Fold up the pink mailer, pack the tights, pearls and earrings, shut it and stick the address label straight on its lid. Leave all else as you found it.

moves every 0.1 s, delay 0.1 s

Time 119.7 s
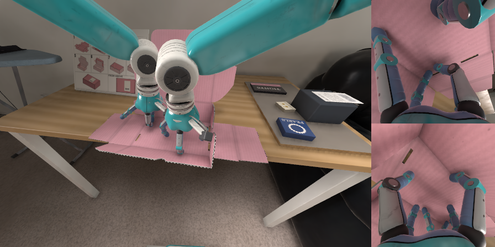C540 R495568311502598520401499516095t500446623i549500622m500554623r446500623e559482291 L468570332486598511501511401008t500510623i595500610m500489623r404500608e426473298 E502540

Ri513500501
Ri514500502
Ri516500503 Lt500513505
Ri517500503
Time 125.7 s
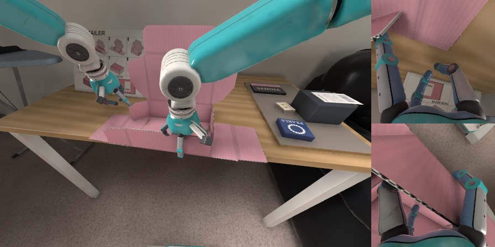C540 R496571311501598521401498517095t500446623i554500623m500554623r446500623e559483290 L434560350495593537451530418009t500511624i593500611m500489623r404500608e398462292 E502540

L532500478506488499500i504500496
L534505485511484497500i505500495
L531509493514481496500i506500494e522519508
L528510501516479496500
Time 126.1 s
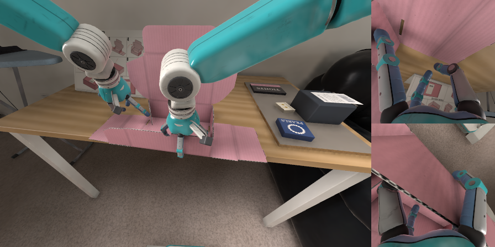C540 R496571311501598521401498517095t500446623i554500623m500554623r446500623e559483290 L447561341489588546468541414009t500511623i593500611m500489623r404500608e405466294 E502540

L519508505512484498500i506500494
L508504503506492499500i505500494
Li505500494
Rm500513500 Li505500494
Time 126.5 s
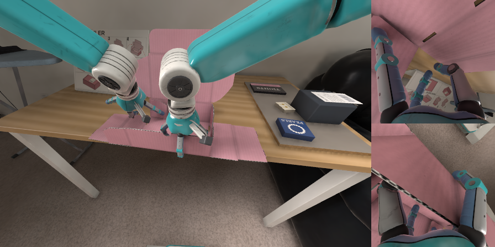C540 R496571311501598521401498517095t500446623i554500623m500554623r446500623e559483290 L454563342481581555486554417009t500511623i595500609m500489623r404500608e411472296 E502540

Li504500494
Li504500494
Ri496500501 Li502500496
Li502500496
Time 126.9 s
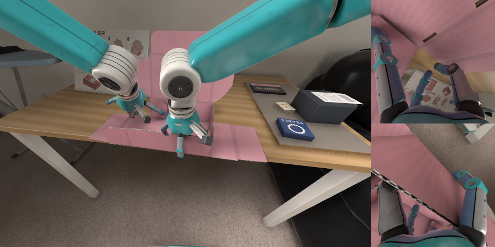C540 R496571311501598522401497517095t500446623i555500623m500554623r446500623e559483290 L453563342482581555486554417009t500511623i596500608m500489623r404500608e411472296 E502540

Rm500513499 L491496500494507501500i503500494
L478490497486517502500i502500496
L465489503483522503500i503500495
L456492514484522503500i502500497
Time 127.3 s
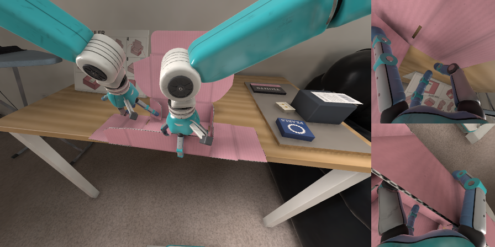C540 R496571311501598522401497517095t500446623i554500624m500554623r446500623e559483290 L445560342489589545467539414009t500511623i596500608m500489623r404500608e403464294 E502540

Ri496500500 L462495518489516502500i501500499e483485493
L481498511495508500500e494492498
Li501500499
Li502500498
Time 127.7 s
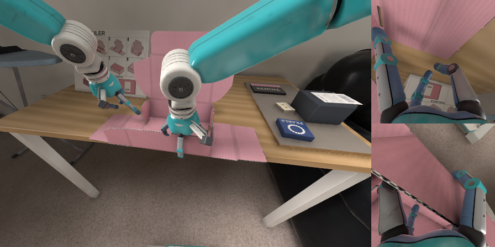C540 R496571311501598522401497517095t500446623i554500623m500554623r446500623e559483290 L436559346495593537454531417009t500511623i595500609m500489623r404500608e398461292 E502540

hold
Rt500500501
hold
L499501501499500501500
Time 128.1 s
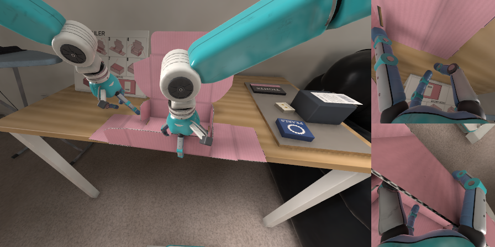C540 R496571311501598522401498517095t500446624i554500623m500555623r446500623e559483290 L436559346494593537454530417009t500511623i595500610m500489623r404500608e398461292 E502540

Ri496500499 L499502501
Rm500512498
hold
hold
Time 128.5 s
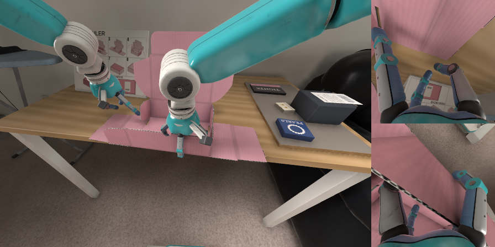C540 R496571311502598522401498517098t500446624i554500623m500557623r446500623e558483290 L435560346494593536454529416009t500511623i595500610m500489623r404500608e399461292 E502540

Rt500500499 L487496491498509503500
Rm500507500 L475493481495520507500
Ri496500501m500506500 L472494475493530510500
Rm500505500 L478499472491538512500
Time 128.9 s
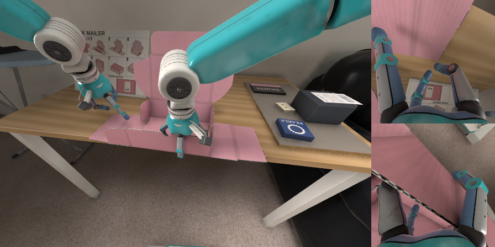C540 R496571311502598522401498517099t500446623i554500623m500559622r446500623e558483290 L427558339494594532431519431009t500511623i595500610m500489623r404500608e393456288 E502540

Rm500504501 L482503469490541512500e483495489
Rt500500501 L484504467489542511500e480499487
Rm500503501 L484506465489543510500e479501486
Rm500502501 L486505467490543509500e481503487
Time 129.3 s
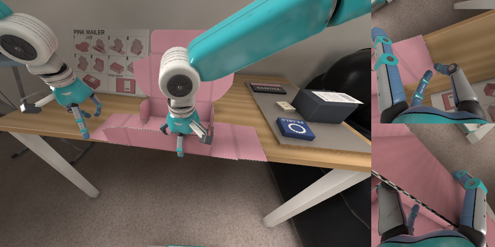C540 R496570311502598522401498517099t500446623i554500623m500558623r446500623e559482290 L420559325495598521401499483009t500511623i595500610m500489623r404500608e384453283 E502540

Rm500501501 L486506466490544507500e481502486
Rm500500501r502500500 L485506466490544506500e481503485
Rt500505500i491500500m500492501r508500500 L485506466491544505500e484502486
Rt500509500i486500500m500485501r514500500 L486506466491543504500e482504484
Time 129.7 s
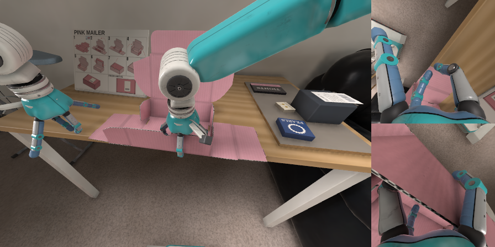C540 R496570311502598522401498517099t500445623i554500623m500558623r448500623e558483290 L414562309496599510412492547009t500511623i595500610m500489623r404500608e377455277 E502540

Rt500511500i484500500m500483501r514500500 L488505466491539502500e483504484
Rt500508500i488500500m500487501r505500500 L490506465492534501500e486504486
Rt500504500i492500500m500490501r497500500 L499506466496520500500e488507488
Rt500501500i494500500m500493501r493500500 L509505468499507500500e493511493
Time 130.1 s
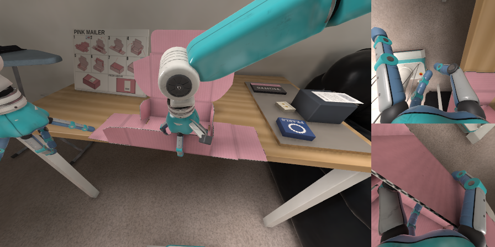C540 R496570311502598522401498517096t500448623i553500623m500558622r458500623e558483290 L411564294497600501443497582009t500511623i595500610m500489623r404500608e370457270 E502540

Ri496500500m500494501r493500500 L521504478
Rt500499500i497500500m500496501r494500500 L530504492
Rr495500500 L528501510499501501500
Ri498500501m500497502 L520499523
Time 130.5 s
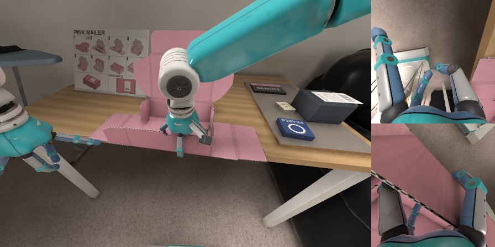C540 R495571311502598522401498517096t500448623i554500623m500558622r450500623e558483290 L421566290496600501445497583009t500511623i595500610m500489623r404500608e374461275 E502540

Rt500498501r497500500 L513497533498503501500
Ri498500500m500498501 L510497536497505502500
L515496536495507504500
L523495533493508504500r499500499
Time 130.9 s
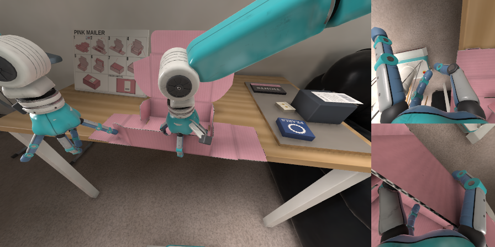C540 R496571311502598522401498517096t500448623i554500623m500557622r448500623e558483290 L427565304493600497451499587009t500511623i595500610m500489623r404500609e384461284 E502540

Rr499500500 L531494526491509504500
Rt500498500i498500500 L535494516490510505500
L535495505486512505500
Rm500499501 L532497496482513503500r497500497e538513515
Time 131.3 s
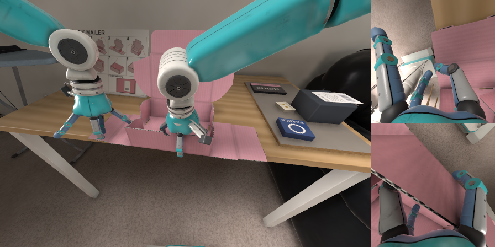C540 R495571311502598522401498517096t500448623i554500623m500557622r447500624e558483290 L440563311484597482464511593009t500511623i595500610m500489623r405500610e400465293 E502540

L525499488478513501500r497500497e533517511
L516499483478512500500e525518507
L508500488485508499500
Ri499500500
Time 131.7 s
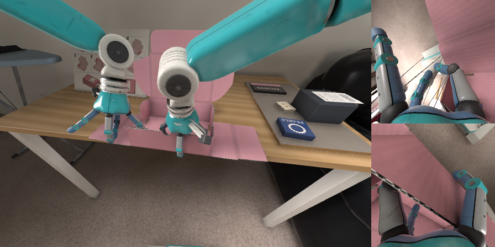C540 R495570311502598522401498517096t500448623i554500623m500558622r447500624e558483290 L448563305479589459479537590009t500511623i595500610m500489623r403500607e411471296 E502540

L500500499
hold
hold
hold
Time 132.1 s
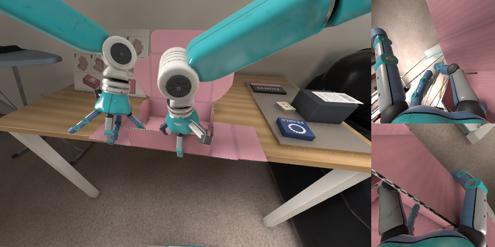C540 R495570311502598522401498517096t500448623i555500623m500557622r447500624e558483290 L448563305479588458479538590009t500511623i595500610m500489623r402500607e411471296 E502540

L500499500
L499499502502500500500r501500501
L492499510512494501500
L481500518523488501500
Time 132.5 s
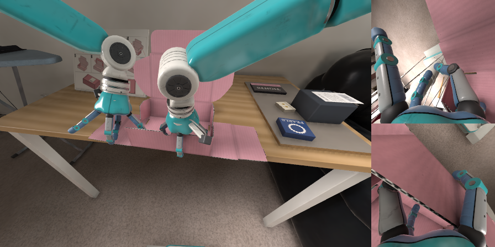C540 R495570311502598521401498517096t500448623i555500623m500558622r447500624e558483290 L447563307480591464476531592009t500511623i595500610m500489623r403500607e409470295 E502540

L465501513526484498500r501500501
L454499504522484496500r501500501e450476479
L452482498513490496500e453473475
L460466497e461469474
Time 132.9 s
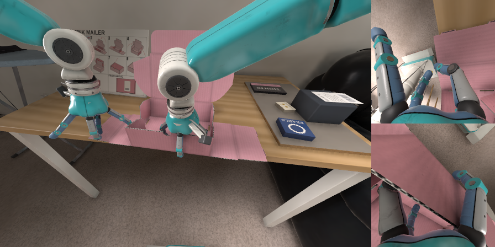C540 R496571311502598522401498517096t500448623i555500623m500557622r447500624e558483290 L430561310489599490458504590009t500511623i595500610m500489623r404500608e390460287 E502540

L477473497
hold
hold
hold
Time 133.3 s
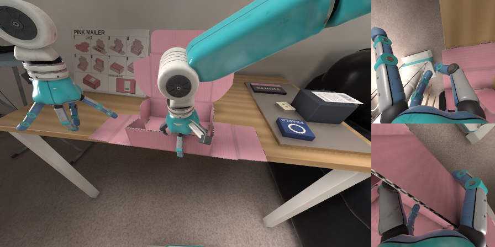C540 R495570311502598521401498517096t500448623i555500623m500557622r447500624e558483290 L424554309489599491457504590009t500511623i595500609m500489623r404500608e384454283 E502540

hold
hold
L500499501
L500498501
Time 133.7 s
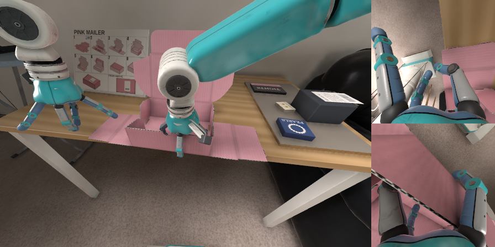C540 R495571311502598522401498517096t500448623i555500623m500557622r447500624e558483290 L424554309489599491458504590009t500511623i595500609m500489623r404500608e385454283 E502540

hold
hold
hold
Lt500503501i501500499m500497501r501500501
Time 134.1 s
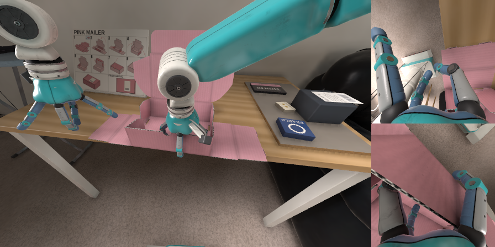C540 R495571311502598522401498517096t500448623i555500623m500557622r447500624e558483290 L424554309489599491458504590009t500511623i595500609m500489623r404500608e385454283 E502540

Lt500517505i495500504m500482505r506500505
Lt500540505i487500509m500460505r515500510
Lt500549501i481500511m500447500r520500513
Lt500542495i484500508m500454495r518500510
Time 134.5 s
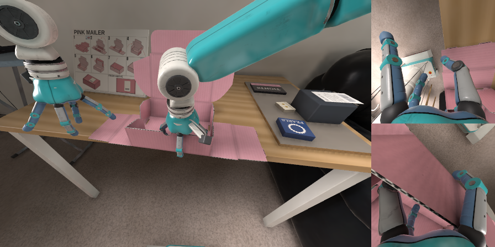C540 R495571311502598522401498517096t500448623i555500623m500557622r447500624e558483290 L424554309489599491458504590079t500547629i581500620m500455629r416500617e385454283 E502540

Lt500526494i491500504
Li498500500
Lt500505498i502500498
Li503500497
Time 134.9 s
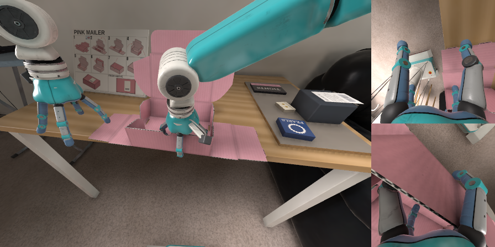C540 R495571311502598522401498517096t500448623i555500623m500557622r447500624e558483290 L424554309489599491458504590126t500573624i569500626m500428624r427500623e385454283 E502540

R502504498496500499500t500497500r499500500 Lt500500499i504500497
R502498495490499500500t500495500i502500500m500501501r496500500
R501492493486499501500t500492500i506500500m500503501r492500500
R499486493486499501500t500493500i507500500m500503500r492500499
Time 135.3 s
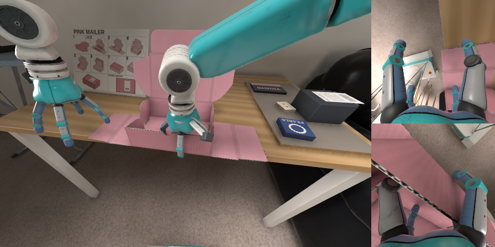C540 R496569309501599510401499516103t500443623i557500623m500559623r444500624e560483290 L424554309489599490458504590126t500573623i572500623m500427623r427500623e385454282 E502540

R498479493489500501500i506500500m500503500
R499471494i503500500
R499465496i501500500r499500500
R499463496e505476504
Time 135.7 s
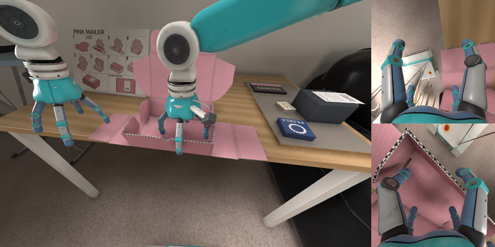C540 R496558307500600501401500516110t500438623i562500623m500562623r438500623e562478291 L424554309489599490458504590126t500573623i573500623m500427623r427500623e385454283 E502540

R504469499500496500500t500512500i491500500m500491500r510500500e508478503
R512479506502488499500t500513500i488500500m500487500r513500500
R518486511504483499500i488500500m500488500r512500500 L496502495501499499500t500494501i495500500m500505500r506500500
R520488512504481498500t500505500i488500500m500488500r513500500 L488507487501497497500
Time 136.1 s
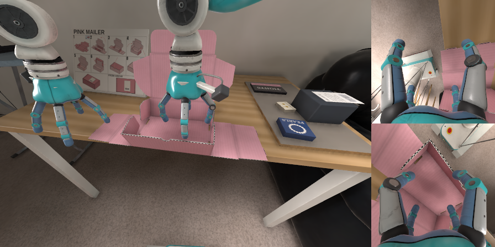C540 R500549310500600504400500502088t500450623i552500623m500551623r449500623e567470292 L423554309489599491457504590126t500571623i571500623m500428624r429500623e384454282 E502540

R520488512504481498500i488500500m500488500r512500500 L481510481502492490500i495500500
R520488511504481497500t500503500i488500500m500488500r511500500 L479512479503486481500t500497501i496500501m500504501r505500501
R520488511504482497500t500506500i495500500m500495500r505500500 L480514479502481475500t500488502i482500503m500518503r518500503
R520489512504482497500t500508500i495500500m500496500r504500500 L482516480501479472500t500499500i496500501m500504501r505500501
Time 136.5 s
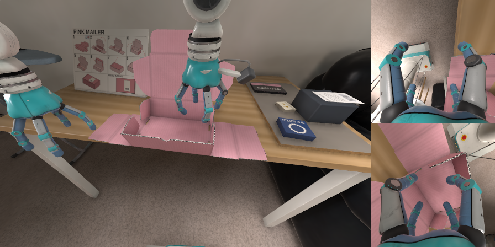C540 R509544315502599511404505474071t500454623i539500623m500539623r461500623e575465292 L416560301515599494443514581113t500564625i563500625m500437625r438500624e369457268 E502540

R519495512503482497500t500501500i498500500r502500500 L484519482499480472500t500493501i486500502m500513502r513500502
R517503511503482497500t500507499i485500497m500485497r514500497 L487521485497482472500t500506498i509500497m500491497r490500498
R515511511503484497500t500505500i499500500m500499500r501500500e506500499 L489524488496482472500
R511517509503487497500t500513497i485500496m500486496r515500496e504505499 L493526490495483473500
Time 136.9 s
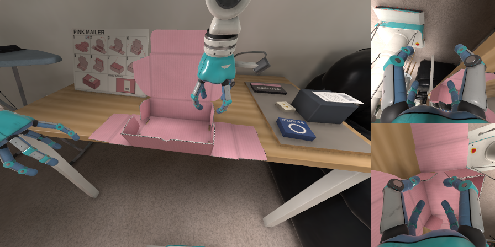C540 R516545321503599516414511450056t500462623i531500622m500531622r469500622e579464291 L411569294555584500434543561113t500564624i561500624m500438624r438500625e358469253 E502540

R508520508503491498500t500501500i506500501m500506501r494500501e501512500 L497527492493484472500i505500499
R506523506501495499500i506500501e499515500 L503527497492485470500t500501500e503562481
R504524505r491500502 L509525502491486470500i501500500m500499500e511569481
R502524505m500504501 L516518506490488473500e519566486
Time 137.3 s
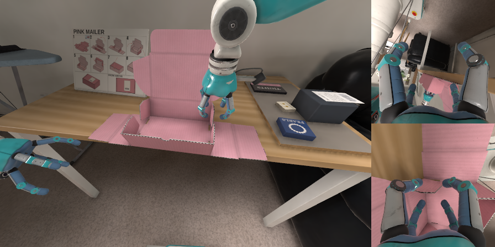C540 R519555324503598519419513443059t500463623i535500623m500535623r465500623e579470291 L413580294584554507448575540120t500567623i566500623m500433623r434500623e359494245 E502540

R502521503 L521511510491492479500e522553492
R501510501 L524503513496496489500e517533498
L522499512e511517500
R500498499 L512497506500500500500
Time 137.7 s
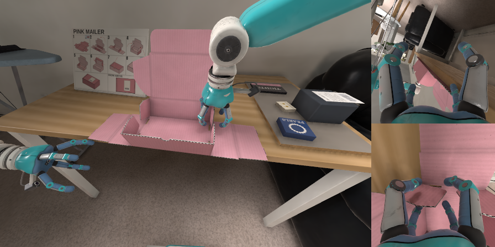C540 R519561325503598519419513443061t500463623i537500623m500537623r464500623e578473291 L422582299592537510461587530121t500567623i566500623m500433623r434500623e366510243 E502540

hold
L501499500
hold
Lr498500499
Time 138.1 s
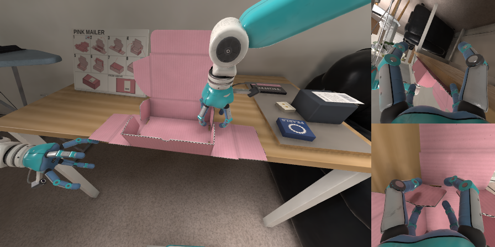C540 R519561325503598519419513443061t500463623i537500623m500537623r464500623e578474291 L423582299592538510461587530121t500567623i566500623m500433623r435500624e366511243 E502540

hold
L500498499
R500498500 Lr497500499
hold
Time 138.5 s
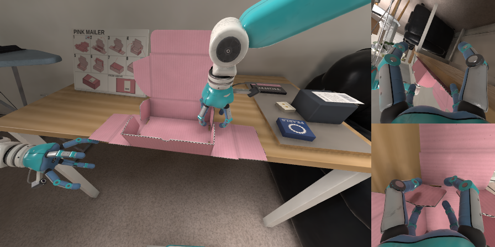C540 R519561325503598519419513443061t500463623i537500623m500537623r464500623e578474291 L423582299592538510461587530121t500567623i566500623m500433623r434500623e366511243 E502540

hold
Lr497500500
Rt500502500i498500500m500497500r502500500
Rt500504500i495500500m500495500r505500500
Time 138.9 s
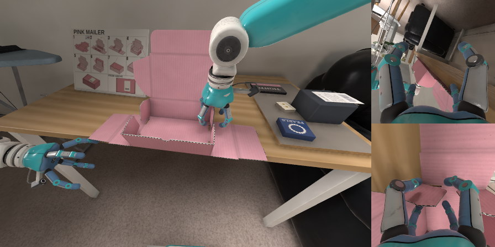C540 R519561325503598519419513443060t500463623i536500623m500536623r464500623e578474291 L423582299592538510461587530121t500567623i566500623m500433623r434500624e366511243 E502540

Rt500504500m500495500 Lr497500499
Rt500504500i495500500m500495500r505500500
Rt500504500i495500500m500495500r505500500
Rt500504500i495500500m500495500r505500500
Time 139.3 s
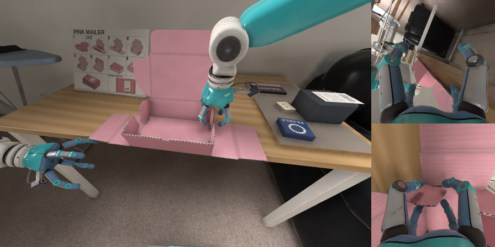C540 R519561325503598519419513443049t500469623i531500623m500531623r470500623e578474291 L423582299592538510461587530121t500567623i566500623m500433623r434500624e366511243 E502540

Rt500504500i495500500m500495500r505500500
Rt500504500i495500500m500495500r505500500
Rt500504500i495500500m500495500r505500500
Rt500504500i495500500m500495500r505500500 Lr496500498
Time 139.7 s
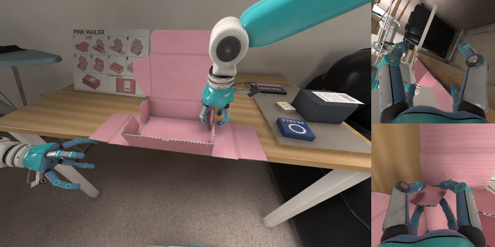C540 R519561325503598519419513443038t500474623i525500623m500525623r475500623e578474291 L423582299592538510461587530121t500567623i566500623m500433623r434500624e366511243 E502540

Rt500504500i495500500m500495500r505500500
Rt500504500i495500500m500495500r505500500
Rt500504500i495500500m500495500r505500500
Rt500504500i495500500m500495500r505500500
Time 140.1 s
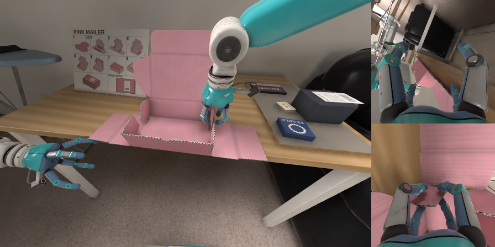C540 R519561325503598519419513443028t500478623i519500623m500519623r481500623e578474291 L423582299592538510461587530121t500567623i566500623m500433623r434500623e366511243 E502540

Rt500504500i495500500m500494500r505500500 Lr496500499
Rt500504500i495500500m500494500r505500500
Rt500504501i495500500m500494500r505500500
Rt500504501i495500500m500494500r505500500
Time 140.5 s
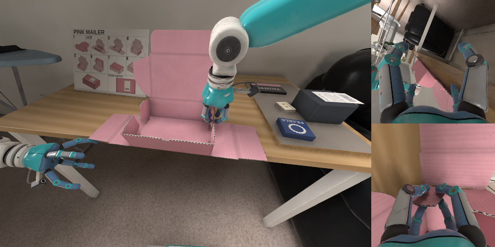C540 R519561325503598519419513443016t500483623i514500623m500513624r486500623e578474291 L423582299592538510461587530121t500567623i566500623m500433623r434500623e366511243 E502540

Rt500505500i495500500m500494500r506500500
Rt500506500i494500500m500494500r506500500
Rt500506499i499500499m500493499r502500499 Lr495500499
Rt500506500m500499499r500500499
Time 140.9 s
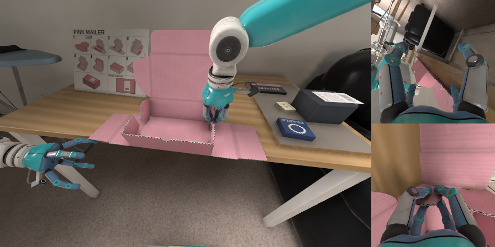C540 R519561325503598519419513443006t500490624i511500624m500508625r490500624e578474291 L423582299592538510461587530121t500567623i566500623m500433623r434500623e366511243 E502540

Rt500502499i495500498m500495498r504500498
Rt500504497i489500495m500490494r510500495
R500499499t500506495i486500493m500485492r514500493
R499502496t500507496i487500494r513500494
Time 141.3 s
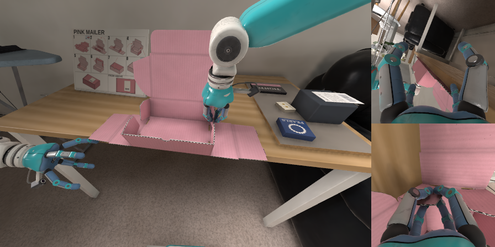C540 R519561325503598519419513443003t500491623i510500623m500507624r491500623e578474291 L423582299592538510461587530121t500567623i566500623m500433623r433500623e366511243 E502540

R499506493i488500494m500487493r511500494
R499509491
R499510491
R499510493r510500495
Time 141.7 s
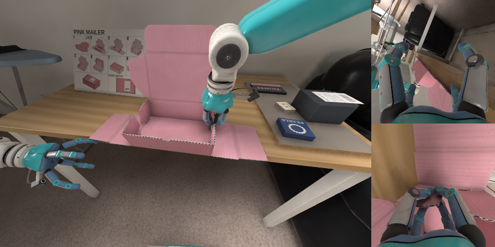C540 R519564322503598519419514443002t500491622i509500624m500507624r492500623e578476291 L423582299592538510461587530121t500567623i566500623m500433623r433500623e366511243 E502540

R500508497
R501507499
R501507500
R501509500
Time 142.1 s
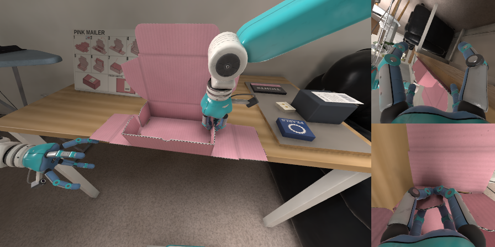C540 R519566321503598519419514443002t500492622i509500623m500507624r492500623e578477291 L423582299592538510461587530121t500567623i566500623m500433623r433500623e366511243 E502540

R501511500 Lr496500498
R501511500
hold
R501510500
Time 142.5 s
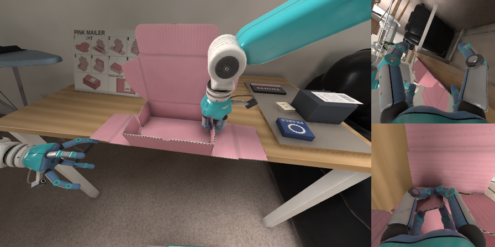C540 R518567321503598520419514443002t500492622i509500623m500507623r492500623e578478291 L423582299592538510461587530121t500567623i566500623m500433623r432500623e366511243 E502540

Lr497500499
L500498501
L500486501498500500500e494494495
L501470501497501499500e488488491
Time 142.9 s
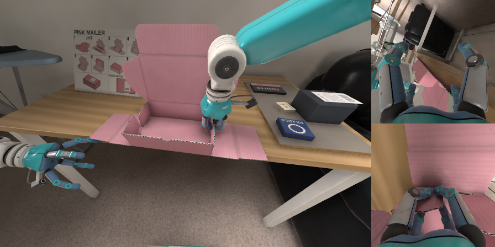C540 R518567321503598519419514443002t500492622i509500623m500507623r492500623e577478291 L423580299592538510461587529121t500567623i566500623m500433623r433500623e365510242 E502540

L504457500495504498500e487484491
L507451500494506498500r498500500e489486492
L513452500496508497500e495493494
L519458500499509496500r501500500e499498499
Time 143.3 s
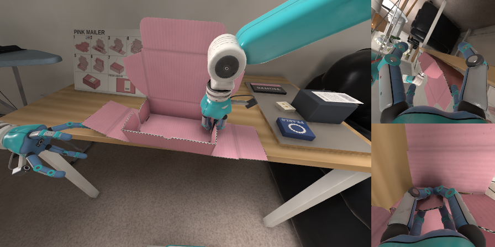C540 R519567322503598519419514443002t500491623i509500623m500507624r493500623e578478291 L426561299593535500466590526121t500567623i566500623m500433623r430500622e361504239 E502540

L523467502503511495500e504503507
L525475505508513494500r502500501e508506513
L525486515515515494500r502500501e517513524
L524495525522516494500r502500501e526518533
